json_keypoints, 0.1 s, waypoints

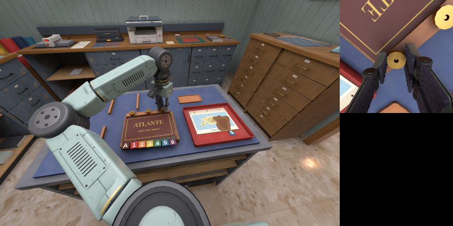R 672 -49 952, 0 0 -100, 69 72 0, 24. Base. Camera 236 -13 1350, 70 -11 -71, -16 -99 0
{"arm": {"points": [672.2, -48.6, 1072.4, 657.1, -64.5, 952.4, 687.6, -32.7, 952.4]}, "base": [0.0, 0.0, 0.000]}

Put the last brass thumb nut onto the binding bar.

{"arm": {"points": [672.2, -48.8, 1072.4, 653.6, -68.5, 952.4, 690.9, -29.0, 952.4]}, "base": [0.7, -0.2, -0.001]}
